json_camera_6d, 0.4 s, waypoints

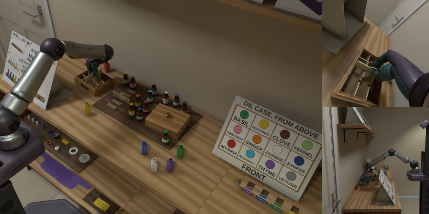R -386 -194 1887, -7 69 72, -71 -54 45, 0, tips 15 39 124, 24 53 125, 6 54 125, -10 42 56, -22 42 51. Base. Camera 1207, 2 -74 -67
{"arm": {"position": [-0.386, -0.194, 1.887], "rotation": [-0.700, 0.484, -0.525, -0.710, -0.544, 0.447], "gripper": 0.000, "thumb": [0.015, 0.039, 0.124], "index": [0.024, 0.053, 0.125], "middle": [0.006, 0.054, 0.125], "ring": [-0.010, 0.042, 0.056], "little": [-0.022, 0.042, 0.051]}, "base": [0.000, 0.000, 0.000]}

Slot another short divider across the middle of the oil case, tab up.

{"arm": {"position": [-0.386, -0.189, 1.890], "rotation": [-0.700, 0.484, -0.525, -0.710, -0.544, 0.447], "gripper": 0.000, "thumb": [0.017, 0.048, 0.120], "index": [0.022, 0.047, 0.123], "middle": [0.006, 0.049, 0.123], "ring": [-0.010, 0.042, 0.056], "little": [-0.021, 0.041, 0.052]}, "base": [0.000, 0.000, 0.000]}
